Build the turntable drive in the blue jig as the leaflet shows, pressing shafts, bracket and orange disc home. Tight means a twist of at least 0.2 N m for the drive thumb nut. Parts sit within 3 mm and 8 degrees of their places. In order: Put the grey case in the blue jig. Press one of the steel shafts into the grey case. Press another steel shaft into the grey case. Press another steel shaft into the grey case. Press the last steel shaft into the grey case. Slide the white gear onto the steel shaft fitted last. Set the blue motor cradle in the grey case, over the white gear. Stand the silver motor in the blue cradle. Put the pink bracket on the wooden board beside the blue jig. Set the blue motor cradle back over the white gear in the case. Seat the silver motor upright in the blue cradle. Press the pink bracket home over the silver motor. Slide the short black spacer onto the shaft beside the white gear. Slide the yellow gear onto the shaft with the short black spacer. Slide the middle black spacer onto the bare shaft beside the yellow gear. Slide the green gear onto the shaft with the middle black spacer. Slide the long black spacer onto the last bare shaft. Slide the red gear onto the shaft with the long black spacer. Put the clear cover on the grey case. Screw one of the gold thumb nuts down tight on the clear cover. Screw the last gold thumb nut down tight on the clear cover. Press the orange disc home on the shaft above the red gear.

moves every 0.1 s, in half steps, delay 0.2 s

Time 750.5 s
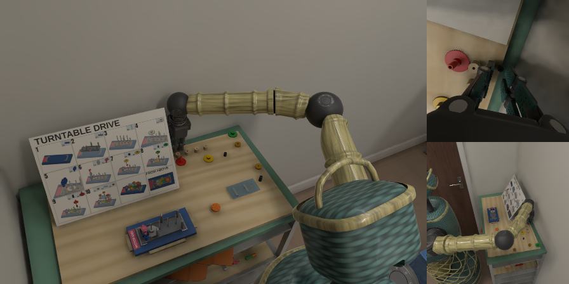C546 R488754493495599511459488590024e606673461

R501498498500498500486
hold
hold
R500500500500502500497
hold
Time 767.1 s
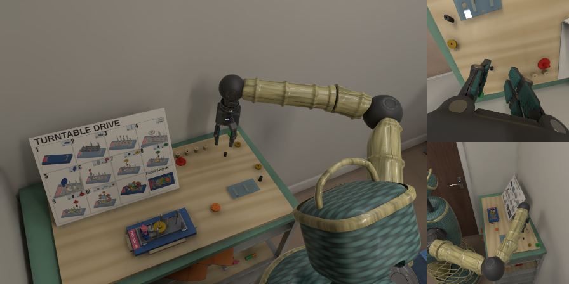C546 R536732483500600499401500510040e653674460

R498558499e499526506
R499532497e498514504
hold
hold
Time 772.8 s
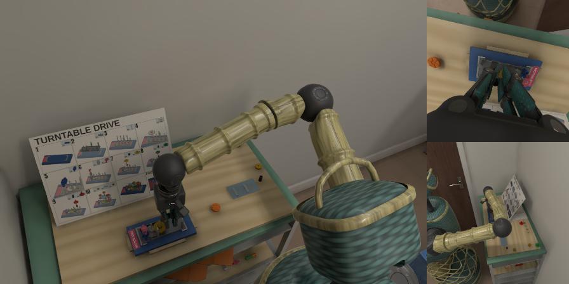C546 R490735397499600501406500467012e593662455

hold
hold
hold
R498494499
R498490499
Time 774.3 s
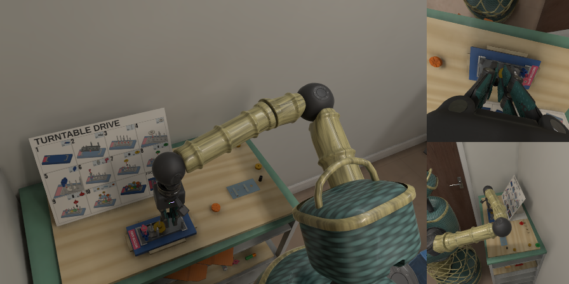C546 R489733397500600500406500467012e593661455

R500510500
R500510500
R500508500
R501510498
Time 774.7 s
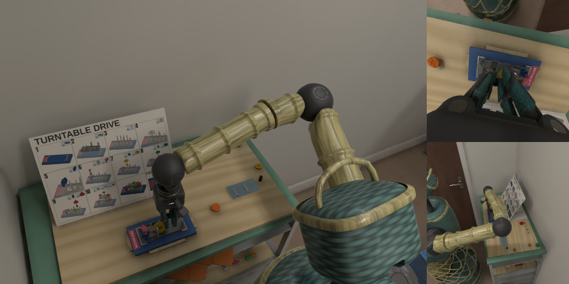C546 R489735397500600500406500467012e593661455

R501510498
R500510500e496512503
R500510500
R500510500
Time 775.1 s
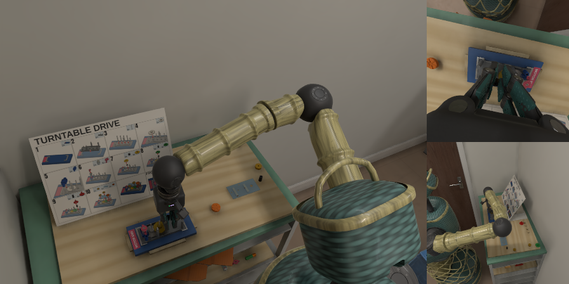C546 R489737396500600500406500467012e592663455

R500510500
R500510500
R500510500
R500510500
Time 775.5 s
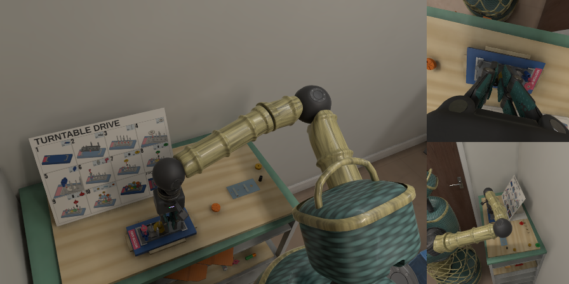C546 R489739396500600500406500467012e592664456

R501510498
R500510500
R500510500
R498510499
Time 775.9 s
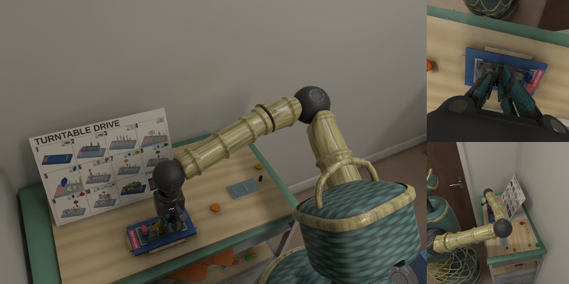C546 R489742397500600500406500467012e592665456

R498508499501500498504
R500504500
hold
hold
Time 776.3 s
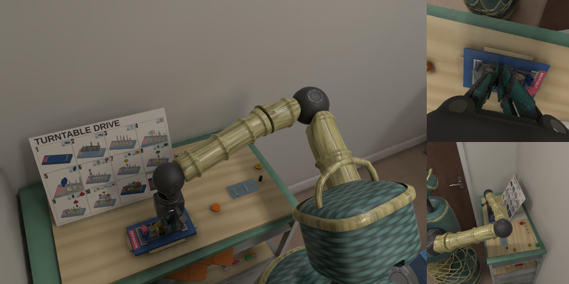C546 R489743396501600501406501467016e591665456

R500500500
hold
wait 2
R500496500e503508504
R500474500
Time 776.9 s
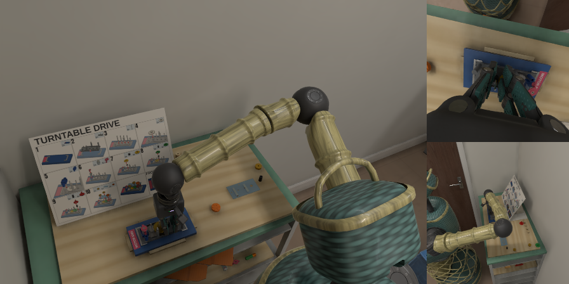C546 R489744397500600501406501467016e591665456

R500450500
R504430509500502500500e521468495
R510428524500508500500e533470497
R525446559500520500500e558478506
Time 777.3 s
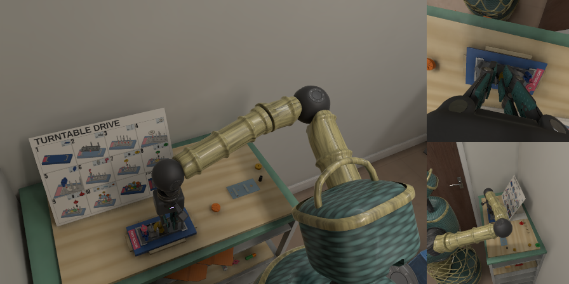C546 R489736397500600501406501467016e593661455

R539470589500532500500e579490513
R547488607498538499500e589500516
R550498611500540500503e588506513
R549500612500540500500e583506510
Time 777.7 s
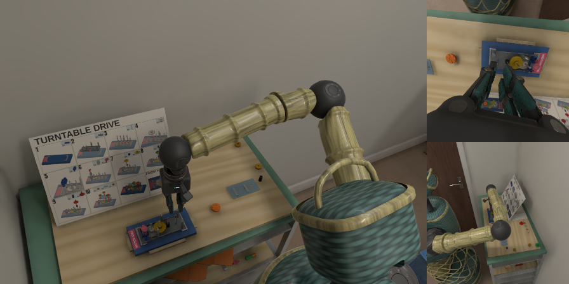C546 R496726411500600500401500484016e609659457

R549498612500540500505e579504506
R549498612500540500500e572508505
R547500611503540499500e569510503
R547500611503540499500e561508501
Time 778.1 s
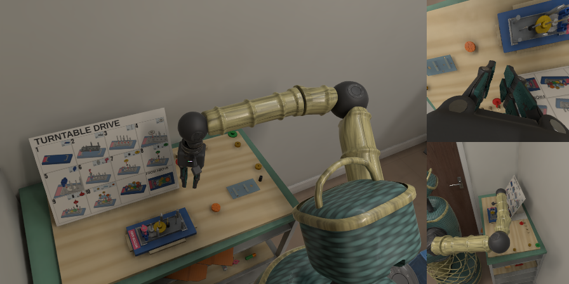C546 R508726438500600499402500518021e626660459

R549498612501540498505e557508499
R549498612500540500500e551508498
R547500611502540501500e547508498
R549500612503540499500e540506497
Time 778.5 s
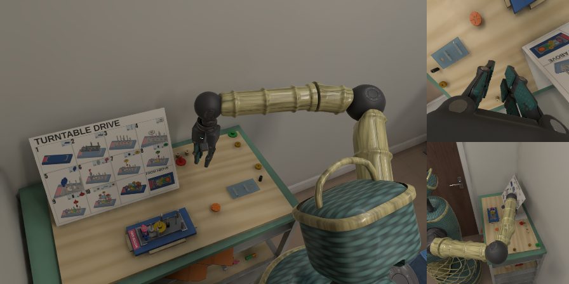C546 R519726462500600499411500546026e639663459

R548498610503538499505e533508497
R547498611503538499500e526508498
R547498611500540500500e521508500
R547498611500540500500e516508500
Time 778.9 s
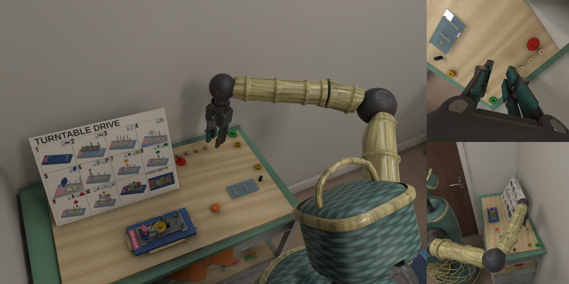C546 R529726483500600500426500567031e646665459

R546504609503538499504e511510501
R542522600503534499500e504516505
R535544582503530499500e501524507
R519570549503518499503e500532509
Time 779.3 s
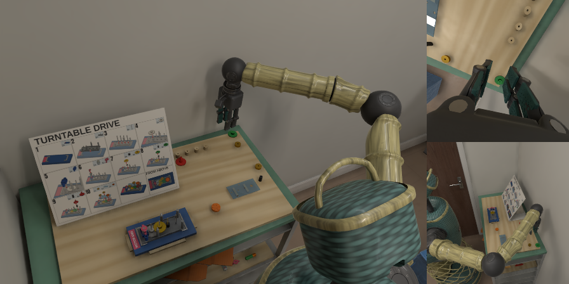C546 R540728510500600499451501587035e649667459

R506584519502506501505e502536510
R499578502e499534511
R496560498e501528507
R497532496
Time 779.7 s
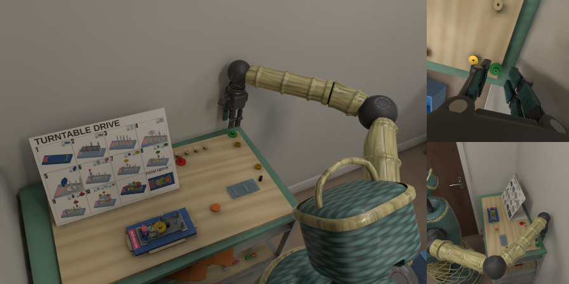C546 R543744516500600499458500591040e649675461

hold
hold
hold
hold
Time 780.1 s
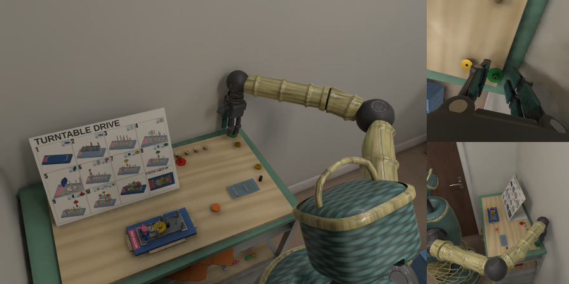C546 R543748516500600500458500591040e649677461

hold
hold
R496498498
hold
hold
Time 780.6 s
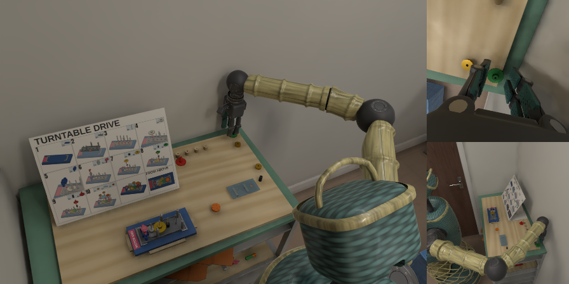C546 R543748516500600500458500591040e649676461

hold
R513506505
R527516510500502500506
R523526508
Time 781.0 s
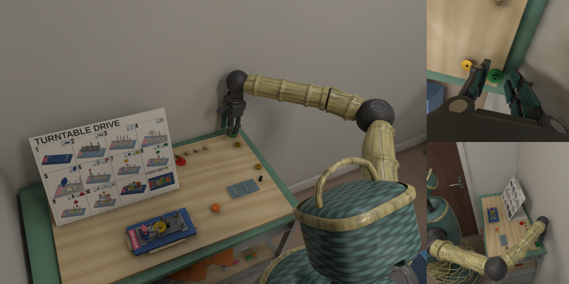C546 R545749517500600500458500591040e650677461

R512530504
R502524501
R500516500
hold
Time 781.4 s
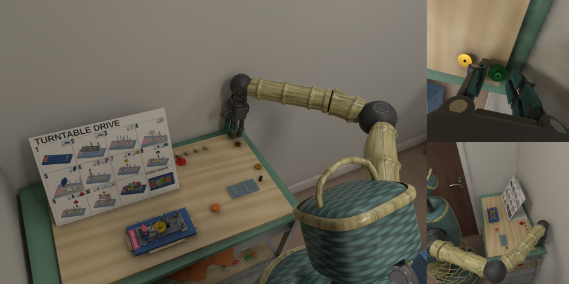C546 R547754518500600500459500591046e652678461

hold
hold
R500498500500500500487
hold
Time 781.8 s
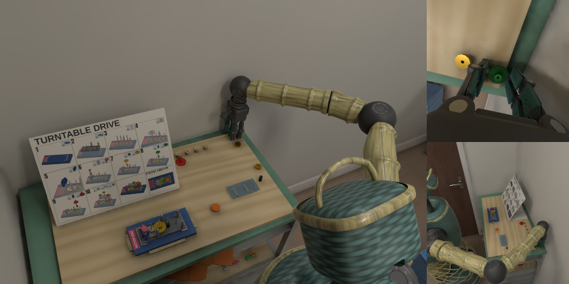C546 R547755518500600500459500591046e652679461

hold
hold
hold
R498500499500500500497
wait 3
R499476497e503498499
R495454488
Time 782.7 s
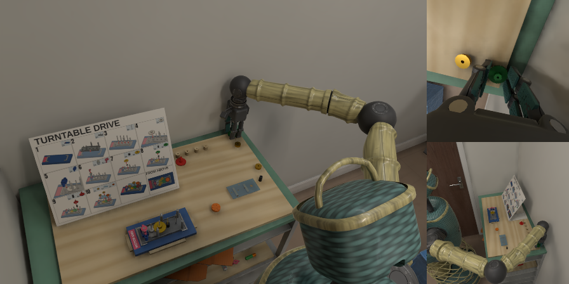C546 R547755518500600500459500591035e652679461

R481448463501504498500
R465458434501508498500
R453472409500512500500e491476495
R450480394498514499500e486478497
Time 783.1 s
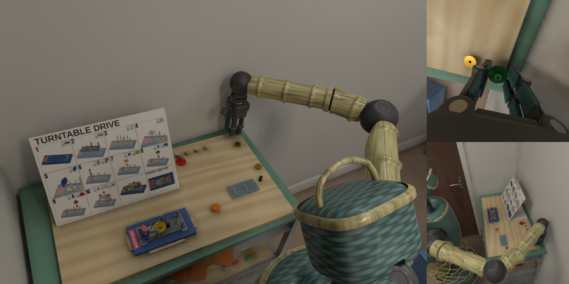C546 R543746510500600500461500592035e651674460

R449484388498514499500e479476498
R442482387500514500500e471474498
R442484387500514500500e467476498
R444484388497514501500e462474498
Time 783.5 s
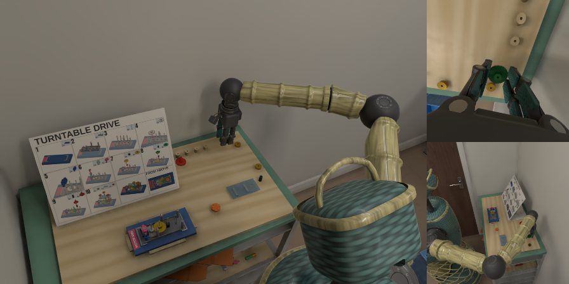C546 R532742487500600501471499596035e647668460

R444486388497514501500e456472497
R444484388498514499500e450470496
R444484388498512499500e444470495
R444484388497512501500e440470493
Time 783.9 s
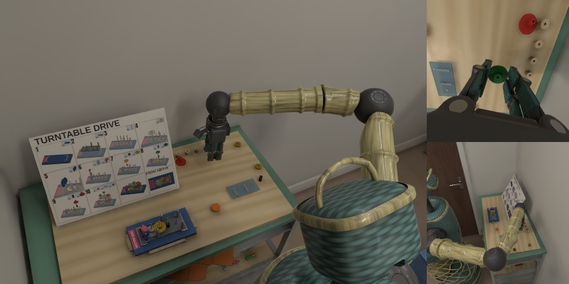C546 R521739467500600501480499598035e638662459

R444486388499514502500e437470491
R444484388500514500500e430470490
R444484388498514499500e425468487
R444484388498514499500e425466483
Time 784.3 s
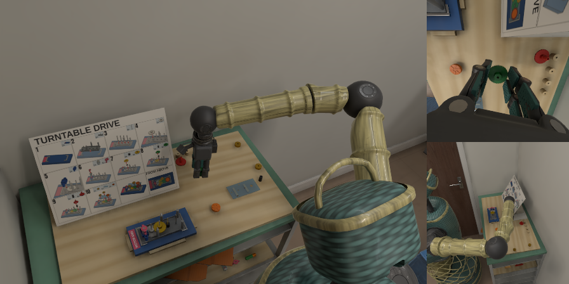C546 R509736443500600501490499599035e624655457

R443484390499514502500e421468478
R446484389499514502500e417470474
R447486392498514499500e416470471
R449490400498512499500e419472468
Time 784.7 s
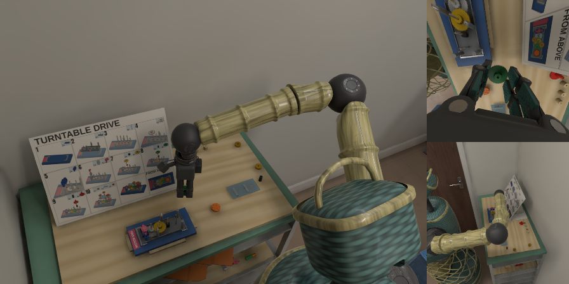C546 R496732416500600501501499600035e607648452

R464512431499508502500e442490481
R484532466499504502500e468508496
R496526491e486512504
R500510500
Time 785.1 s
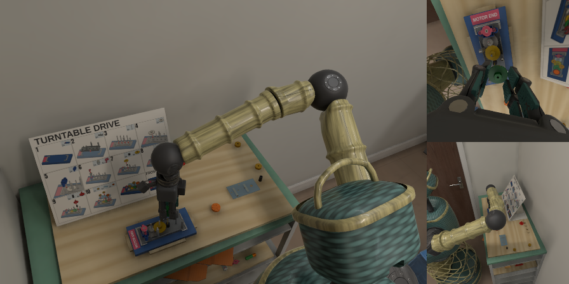C546 R488733401500600501508499600035e593645447

hold
hold
hold
hold
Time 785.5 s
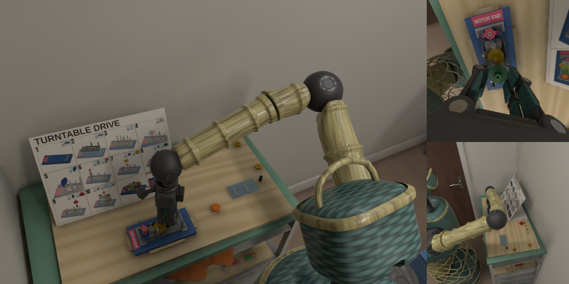C546 R488735400500600500508500600035e593646448

hold
hold
R499500502
hold
hold
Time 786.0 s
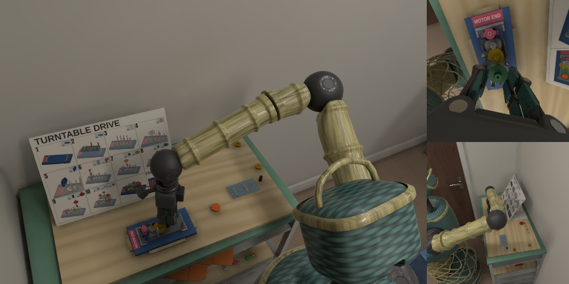C546 R488735401500600500508500600035e593646448

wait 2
R501502498500502500500
R501506498
R500508500
R500510500
R500510500
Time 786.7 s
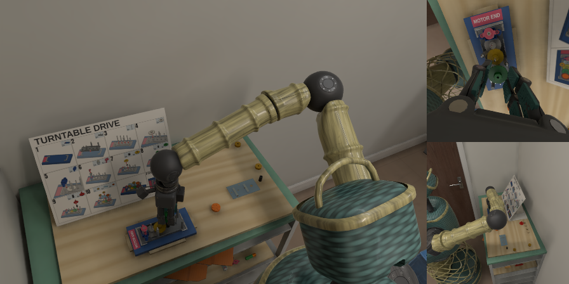C546 R488736401500600500509500600035e593646448

R499510497
R498508499
R500508500
R500510500
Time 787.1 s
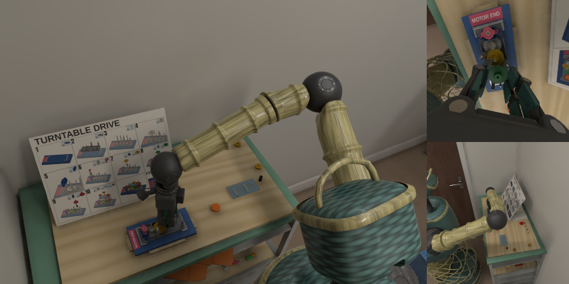C546 R488738401500600500509500600035e592646448

R501510498
R500510500e498510504
R500510500e498510504
R500510500e498508504
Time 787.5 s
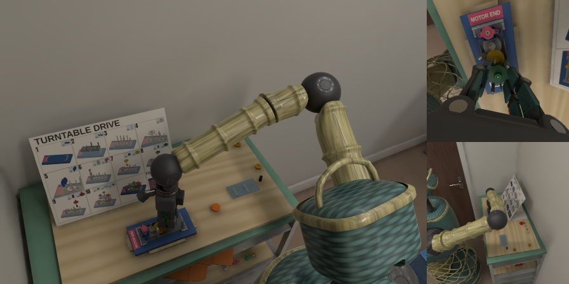C546 R488740401500600500509500600035e592647449

R500508500
R500510500
R501508498500500500505
hold
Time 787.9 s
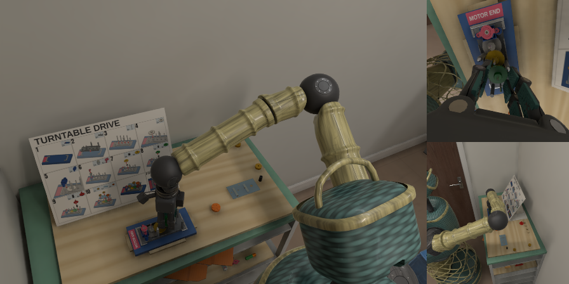C546 R488742401500600500509500600035e591649449

hold
hold
hold
hold
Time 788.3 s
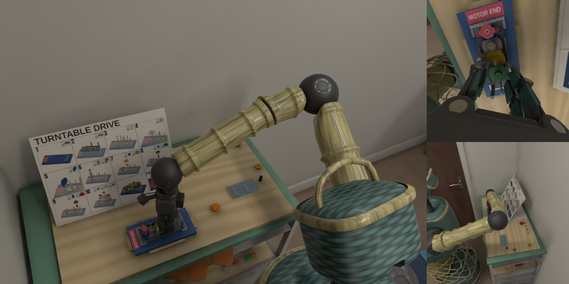C546 R488743401500600500509500600041e591649449

hold
R500496500
R500474500
R504452502e519480494
R531450510502500505500e554480504
R564462521502500510500e594486514
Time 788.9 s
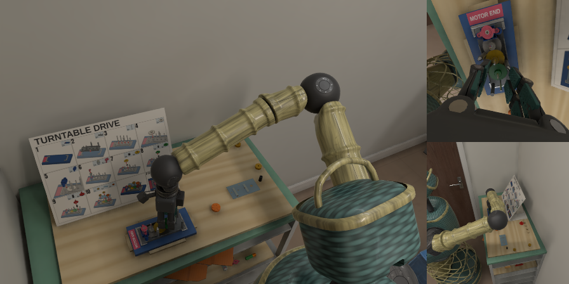C546 R489736401500600500509500600041e593646448

R595480530500500516500e629496521
R610498536500500518500e652510522
R615504539501500519500e663520517
R614506541502500517500e668530508
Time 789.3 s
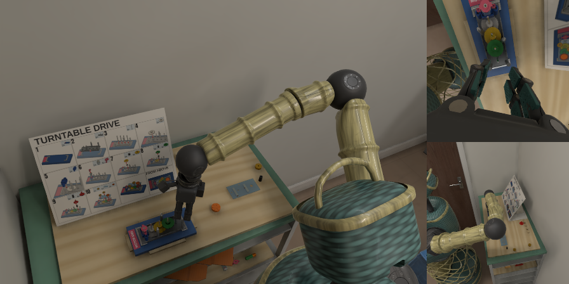C546 R509733408487599501509500600041e619645452

R609504547500500516500e669524493
R602504555500500516500e660490463
R596504563500500516500e654474446
R590502569502500517500e644476434
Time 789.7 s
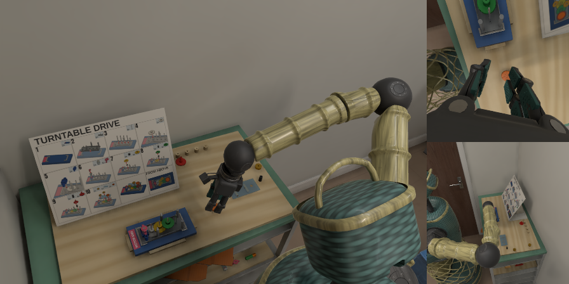C546 R533734419474597502509500600041e655649450

R586502580502502517500e640510441
R583502587502502517500e638554454
R580504593501500514500e630580461
R576504595501500514500e617584459
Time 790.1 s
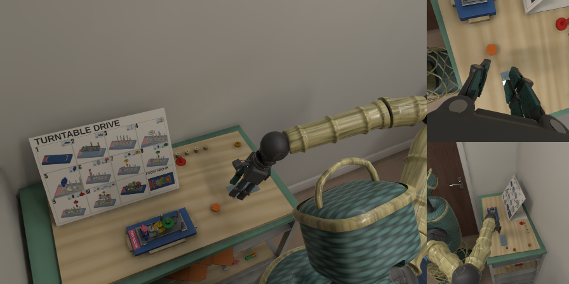C546 R549735434463593503509500600041e687652438

R571506592503500515500e602580457
R568512589503502515500e591580458
R550528563502502510500e558560472
R524540531500500504500
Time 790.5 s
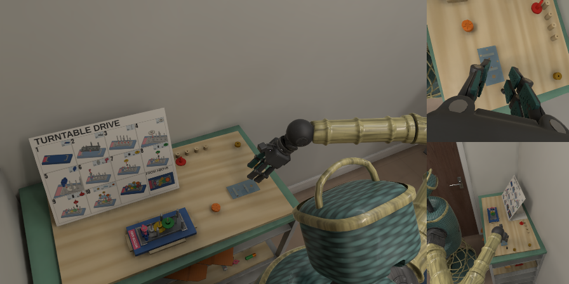C546 R566737453452588504509500600041e710670429

R502532508502500501500
hold
R499500497
hold
